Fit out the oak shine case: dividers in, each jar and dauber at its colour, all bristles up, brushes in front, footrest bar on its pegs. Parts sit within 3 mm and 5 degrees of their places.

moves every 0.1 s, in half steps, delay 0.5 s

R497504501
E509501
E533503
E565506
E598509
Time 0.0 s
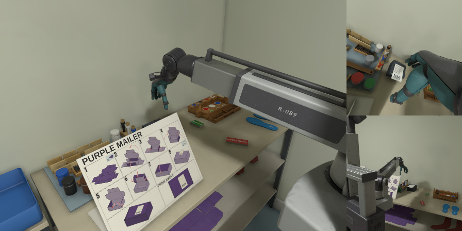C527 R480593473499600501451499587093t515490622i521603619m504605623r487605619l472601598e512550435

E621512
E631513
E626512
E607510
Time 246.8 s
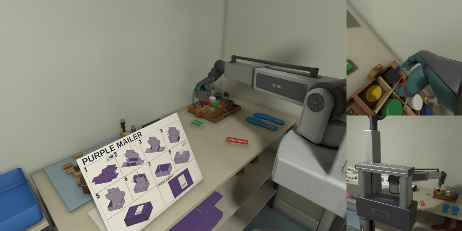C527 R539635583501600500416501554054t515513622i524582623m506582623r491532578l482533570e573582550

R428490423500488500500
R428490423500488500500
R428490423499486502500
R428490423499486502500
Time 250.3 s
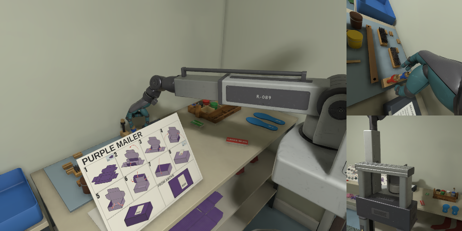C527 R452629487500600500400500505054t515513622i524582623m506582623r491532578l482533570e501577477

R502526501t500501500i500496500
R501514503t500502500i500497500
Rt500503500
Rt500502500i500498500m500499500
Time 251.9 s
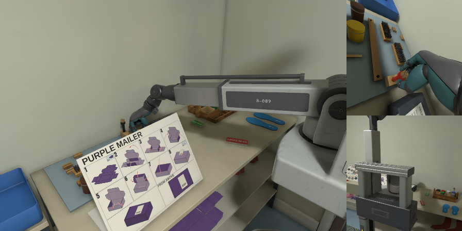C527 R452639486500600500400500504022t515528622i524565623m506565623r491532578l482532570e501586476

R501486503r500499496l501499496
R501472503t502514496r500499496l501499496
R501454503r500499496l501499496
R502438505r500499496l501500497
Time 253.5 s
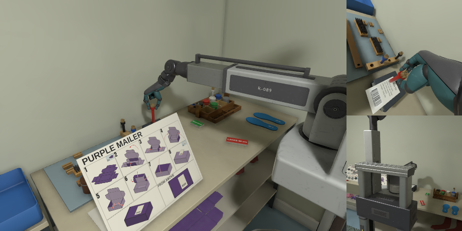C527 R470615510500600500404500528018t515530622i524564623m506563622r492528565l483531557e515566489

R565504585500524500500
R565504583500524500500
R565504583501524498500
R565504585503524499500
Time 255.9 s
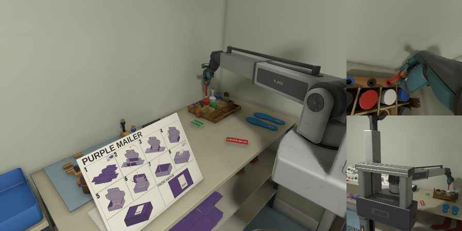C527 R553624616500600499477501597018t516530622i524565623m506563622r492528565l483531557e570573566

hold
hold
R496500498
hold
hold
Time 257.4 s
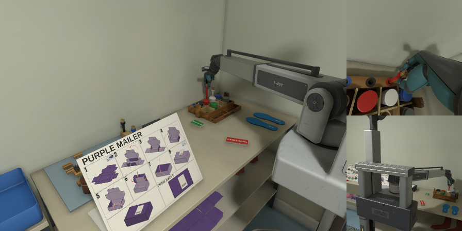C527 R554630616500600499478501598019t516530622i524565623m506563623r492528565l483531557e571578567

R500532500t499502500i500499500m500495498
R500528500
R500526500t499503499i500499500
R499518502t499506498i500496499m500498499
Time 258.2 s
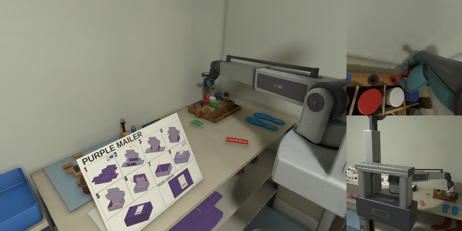C527 R554640616500600499478501598007t516536620i523560622m506556621r492528564l483531557e571587567

R494502500r500501503l501500505
R489500500i499499500r500500503l500500505
R487500501t501502500m500499500r500500503l500501505
R487500501i500499500m500499500r499500503l500501505
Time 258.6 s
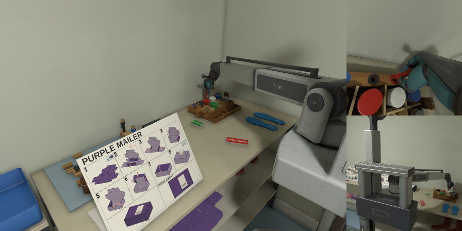C527 R554640616500600499478501598007t514536621i524560622m506557621r492529564l483531557e571587567

R491500501t501501500r499501503l500501505
Rr500501503
Rm500501500l500500503
Rr500500502l501500503
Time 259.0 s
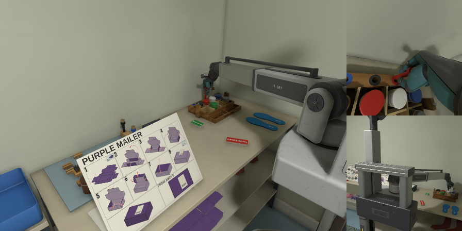C527 R552641616500600499478501598010t515534622i523559622m506559622r492529569l483531561e570588567

Rt501503499m500499500
Rt501505499i500498500r500500499l501500500
Ri500497499m500498499r500499496l501500498
Rl501500497
R500498500t501504499i499496499m500498500r500499496
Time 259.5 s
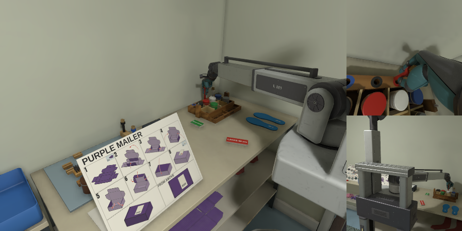C527 R551641616500600499478501598009t515534622i523559622m506558622r492531574l482531566e568588567

R500492500500502500500t501506498i499495499r500499496l501500498
R500486500t501507498m500498500r500499496l501500497
R498488499500508500500t501508497r500499496l501500497
R497494501500516500500i499494498m500497498r500499496l501500497
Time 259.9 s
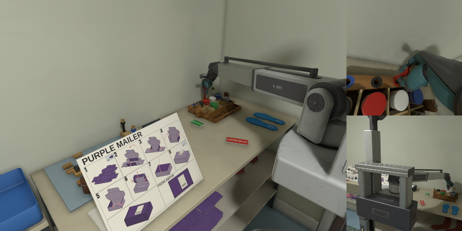C527 R551641616500600499478501598007t515536622i524559622m506557622r492530573l483531566e568588567

R499496502500522500500r500500496l501500497
R500496500500528500500m499498499
R500494500501532498500
R500494500501532498500t502508498m500498500r499500497
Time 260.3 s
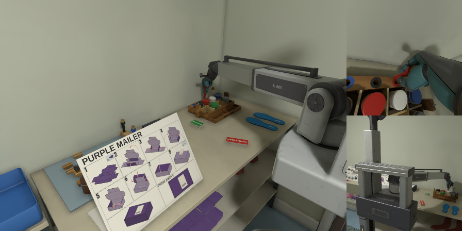C527 R551639616500600499480501598006t515536622i524559622m506556622r492529570l483531562e568586567

R500496500500528500500l500500499
R500496500500522500500
R500496500499516497500i498493498r500501498
R499498502501512498500
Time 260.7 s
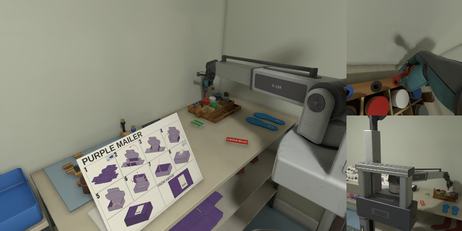C527 R551638616499600499499501600005t515536621i524559622m506555622r492529566l483531558e564585566

R499500502500506500500
hold
hold
R498500499
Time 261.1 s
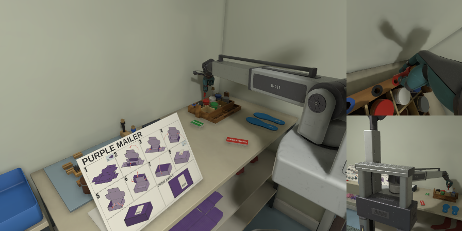C527 R551637616499600499518501598005t516537622i524559622m506555622r492528564l482531557e559584565

R495500496 B500498500
R492500492 B500495500
R489500491 B500492500
R486500488t501509497 B500491500
R483500484 B500489500
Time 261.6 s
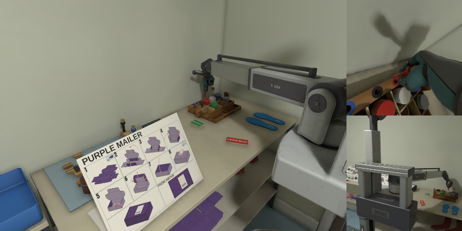C527 R551637616499600499522501598005t516537622i524559622m506555622r492529564l482531557e557584566

R481500483i499492498 B500487500
R481500483t502509496 B500486500
R480500481m500498499 B500486500
R478500480i498492498 B500485500
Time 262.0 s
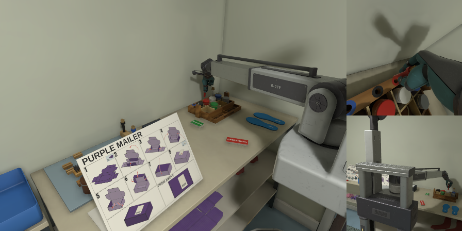C527 R550637616499600499522501598005t516536622i524559622m506555622r492529564l482531557e558584566

R479496476 B500484501
R486492475 B500484502
R489492474 B500484502
R490492477t502509497i499494498m500499499 B500486501
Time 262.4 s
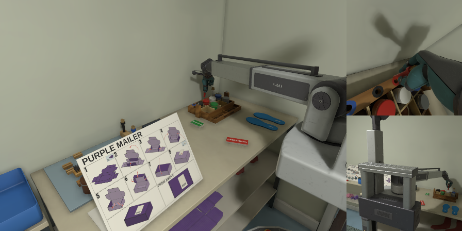C527 R550637616499600499522501598005t515537622i524559622m506555622r492529564l482531557e558584566

R493494480 B500489500
R491496485 B500493499
R491500490m500499500 B500495499
R494500493
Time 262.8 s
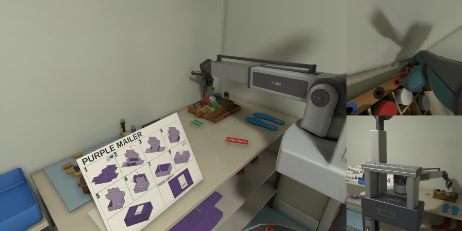C527 R549638617500600499522501598005t515536621i524558622m506554622r492529564l482531557e560583564

B500500499
hold
hold
R507502499497502501500
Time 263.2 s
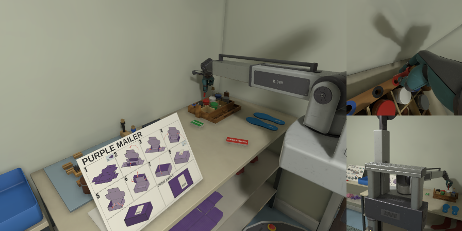C527 R550637616499600499522501598005t516536622i524558622m507555622r492529564l482531557e561582564

R513504499493504501500t502508498i498495499r499500500l501500502
R519504501490508503500
R521506502488510504500
R515508500490506503500
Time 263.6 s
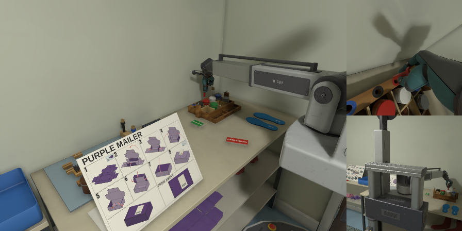C527 R550637616499600499522501598005t516536622i524558622m507555622r492529564l482531557e562582564

R509510499495502502500
hold
R503502499
hold
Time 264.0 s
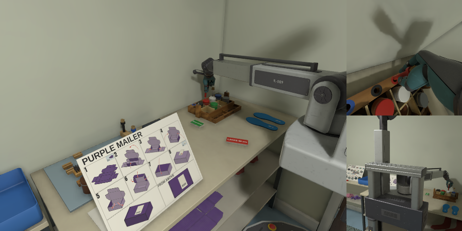C527 R553637616498600495525506597006t516536622i524558622m507554622r492529564l482530558e563582566

hold
hold
hold
R503502499
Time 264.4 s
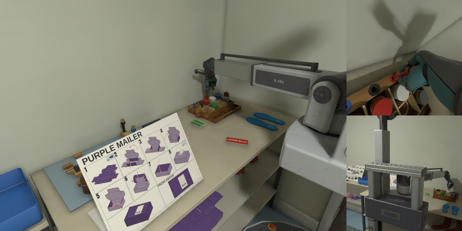C527 R555639616496599490528511595006t516536622i523558622m507554622r492529565l482530558e565582569

R505502498
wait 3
R500498500498502504500
R499498502494502508500
R501504503
R502510501
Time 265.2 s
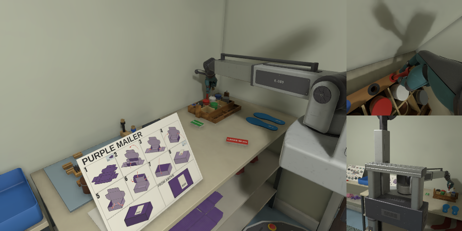C527 R555639616496599490528511595006t516536622i523558622m507554622r492529565l482530558e565582569

R503510499
R503508499
R501506498
hold
hold
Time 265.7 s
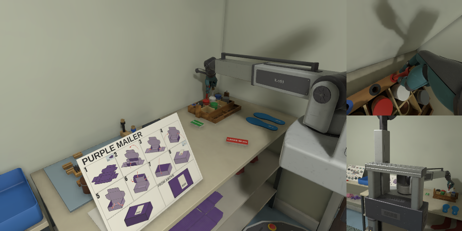C527 R555639616492599487528514595006t516536622i523558622m507554622r492529565l482530558e567582570

R503500499
R503502499
R503508499
R501516498
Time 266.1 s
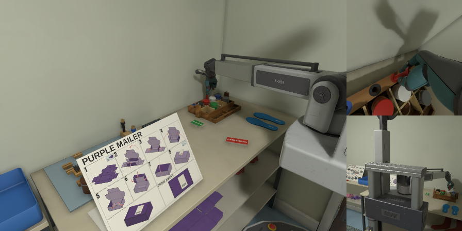C527 R555641616492599487528514595006t516536622i523558622m507554622r492529565l482530558e567583570

R501522498
R501526498
R503522499t502509497m500501500
R503516499
R501514498
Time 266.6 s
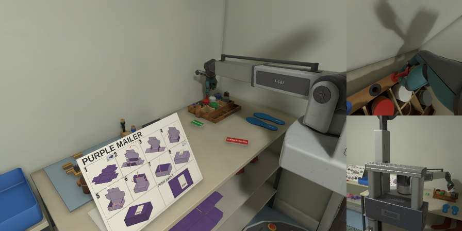C527 R555642616492599487528514595006t516536622i523558622m507554622r492529565l482530558e567584570

R500512500t502510496m500499499
R502508501m500499500
Rt501510496l501501500
Rt501511496i499494498r500500498
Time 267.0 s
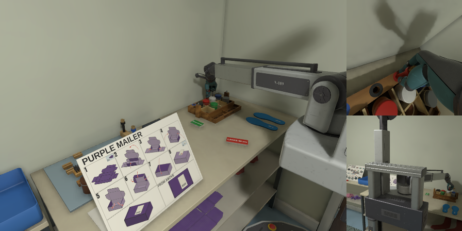C527 R555647616492599487528514595006t516536622i523558622m506555622r492529565l482530558e567589570

Rt501513495m500499499
Rt501510496i499495498r500500499l501500500
Rt500503499i500498500m500499500l500499500
Rt500499500i500500501m500500501r500500501l500500501
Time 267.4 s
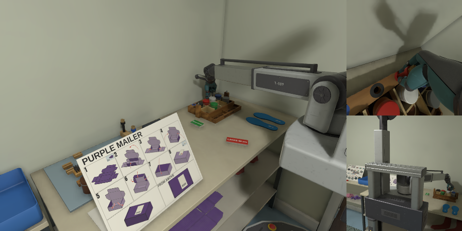C527 R555649616492599487528514595006t516536622i523558622m506555622r492529565l482530558e566590570

Rt500499500i500501500m500501500
Rt500499500m500502500
Ri500501500m500502500
Rt500498499i500503500m500504500
Rt500494500i500507501m500509501r500500503l500500503
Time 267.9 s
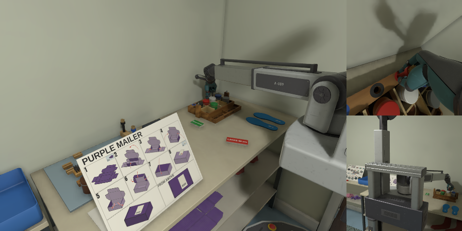C527 R555649616492599487528514595007t516535622i524559622m506555622r492529564l482531557e566590570

Rt500491500i500509501m500512501r499501507l500500504
Rt500491500i500510500m500512500l500501508
Ri500506500m500509500r499501507
Rm500507500r500501503
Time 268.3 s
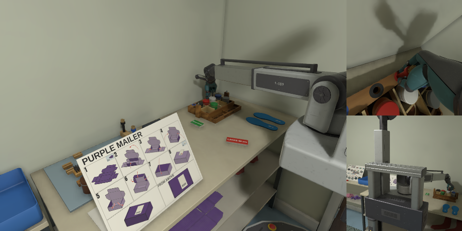C527 R555649616492599487528514595011t515533622i524561623m506557622r492529565l482531558e567590571

Rm500505501r500501503l500501502
Rr500501503l500501502
R501500498l500501502
R501492498m500503501l501500504
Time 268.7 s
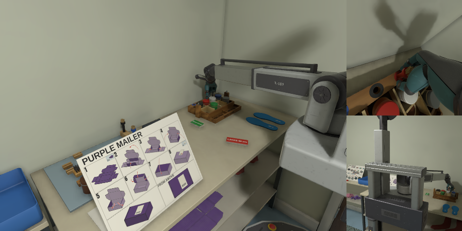C527 R555649616492599487528514595031t515524622i524571623m506569622r491530572l482531564e566590571

R498482499
R498476499m500499500l500500501
R499472497l500500501
R499464497m500498500
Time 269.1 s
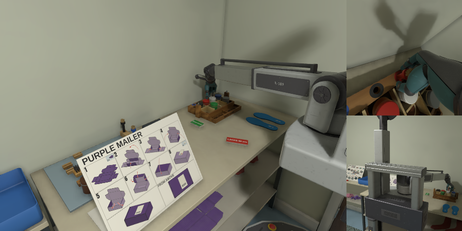C527 R555649616492599487528514595035t515522622i524572623m506573622r491531577l482532567e566590570

R500456500
R500450500
R503448499
R503458499
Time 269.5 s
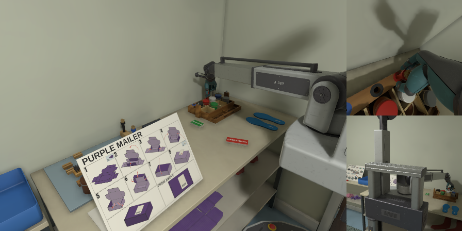C527 R554645616492599487528514595036t515522622i524572623m506574623r491532578l482532570e566587570

R503470499
R501484498
hold
hold
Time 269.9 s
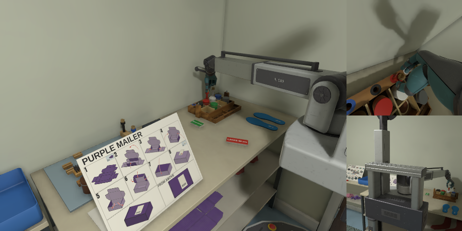C527 R554635616492599487528514595035t515522622i524572623m506573623r491532578l482532570e566579570

hold
R493500491500498500500t500499501i500502500m500501500
R484500481502494501500
R472498467502490501500
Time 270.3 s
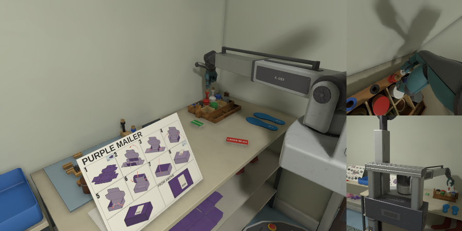C527 R554629616492599487528514595035t515522622i524572623m506573623r491532578l482532570e566573570

R462498456502486501500
R448498442502480501500
R439498432502476501500
R435496426502476501500
R433496425502476501500
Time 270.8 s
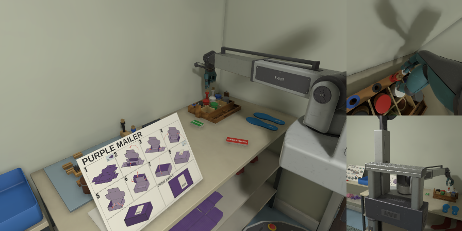C527 R552629614493599488526514595037t515521622i524574623m506574623r491532578l482532570e565573568

R432496424504474502500
R432496424504474502500
R432496422501474503500
R433496425501474503500
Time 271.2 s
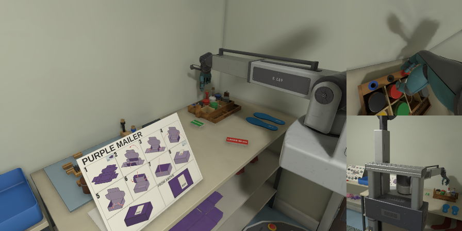C527 R541628602494599488512512598038t515521622i524574623m506574623r491532578l482532570e558573556

R433496425502474501500
R433496425502474501500
R433496425502476501500
R433496425501476503500
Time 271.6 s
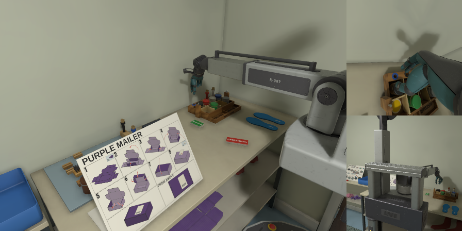C527 R526627586496599490493510599038t515521622i524574623m506574623r491532578l482532570e550572540

R432496424501474503500
R432496424502474501500
R433496425502474501500
R434496423501474503500
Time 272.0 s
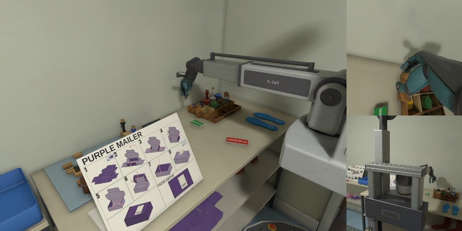C527 R510627569498600491473508596038t515521622i524574623m506574623r491532578l482532570e541572526

R434496423503474503500
R433496425504474502500
R433496425502474501500
R433496425501476503500
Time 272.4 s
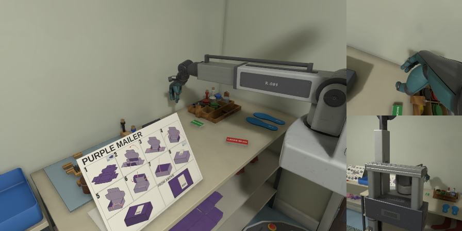C527 R495626552499600493455506589038t515521622i524574623m506574623r491532578l482532570e531571513

R433496425501476503500
R433496425502476501500
R433496425502478501500
R435498426501480503500
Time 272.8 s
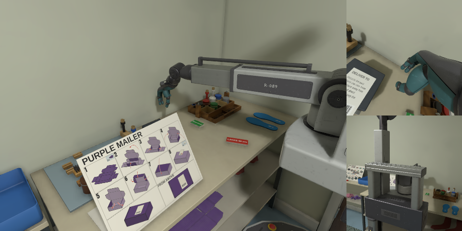C527 R479625535500600496438503578038t515521622i524574623m506574623r491532578l482532570e522571500

R436504428501480503500
R439508432502478501500
R452512443502478501500
R467516458501478503500
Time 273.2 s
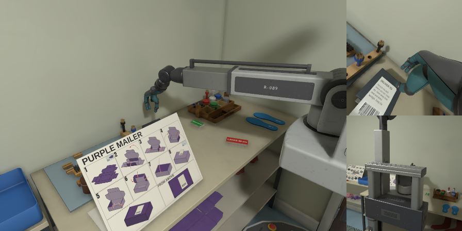C527 R464624518500600498425502566038t515521622i524574623m506574623r491532578l482532570e511571489

R482520475499486502500
R492518488500494500500
R499510497
hold
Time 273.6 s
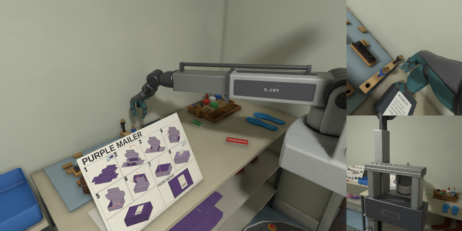C527 R449624502501600499415501552038t515521622i524574623m506574623r491532578l482532570e500572478

hold
R503500499
R503502499
R503510499
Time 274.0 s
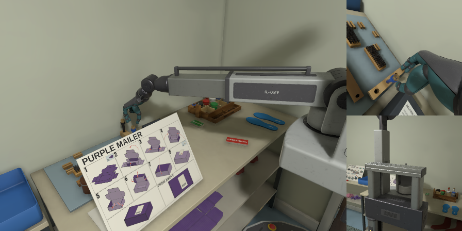C527 R443628496500600500410500543038t515521622i524574623m506574623r491532578l482532570e495575475

R503520499499500502500
R502532496
R503542497
R503538499
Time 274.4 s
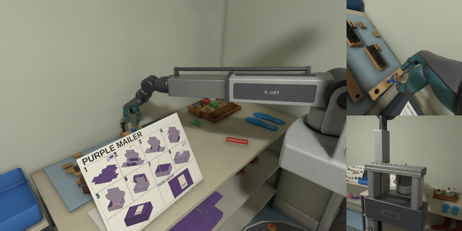C527 R443629496500600500410500543038t515521622i524574623m506574623r491532578l482532570e495576475

R502526501
R502514501
hold
hold
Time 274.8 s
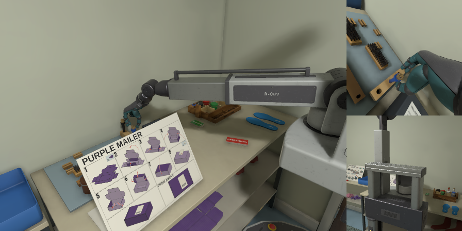C527 R443634495500600500410500543038t515521622i524574623m506574623r491532578l482532570e496579475

R503498499
hold
hold
Rt500505500i500493500m500495500
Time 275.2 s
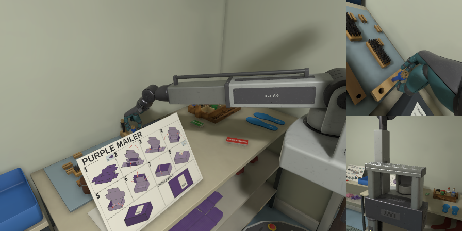C527 R443640496500600500410500543038t515521622i524574623m506574623r491532578l482532570e495585475

Rt500508500i500492500m500492500
Rt500511500i500491500m500490500
Rt500505499i500493499
Rt500505499m500495499
Rt500506498m500497499
Rt501513496i499495499m500495498r500499496l501500497
Rt502517494i499492499m499493497l502499496
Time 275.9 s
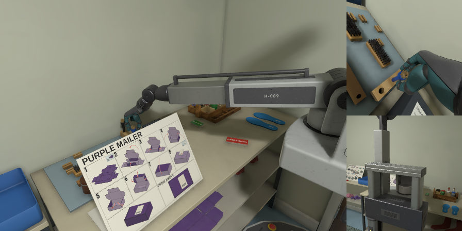C527 R443639495500600500410500543026t515527623i524568623m506568623r491532578l482532570e495585475

R503492499r500499496
R503482499i498490498m500492497r500499496l502499496
R503464499r500499496l501499496
R502446501i498491498r500499496l501499496
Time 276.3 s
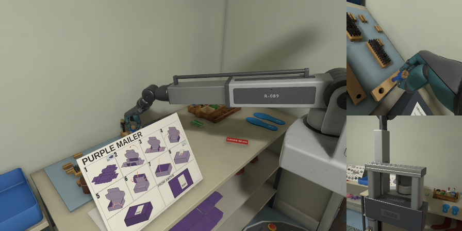C527 R443639495500600500410500543020t515529623i524564623m506564623r491532578l482532570e495585475

R511432509500502500500r500499496l501499496
R526424526500506500500r500499496l501500497
R544430546500512500500r500499496
R558450563500520500500r500499496l500501498
